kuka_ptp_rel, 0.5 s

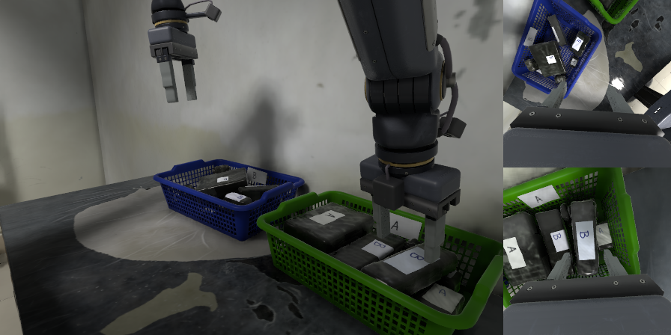R joints 9 53 -1 74 -32 39 24, 631 -299 123, 25 -6 -97, -22 -98 0, 64. L joints -7 32 10 83 -22 67 -32, 524 128 312, 7 -10 -99, -83 -56 0, 78. Torso joints 520. Camera 210 -426 337, 65 71 -28, 74 -67 1

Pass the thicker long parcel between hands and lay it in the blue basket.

R: PTP_REL {A1 1.15, A2 6.20, A3 -0.69, A4 -4.35, A5 -0.01, A6 -2.27, A7 -0.17}
R: GRIP(47.8)
L: PTP_REL {A1 -0.01, A2 -0.11, A3 0.01, A4 0.09, A5 0.01, A6 0.00, A7 0.02}
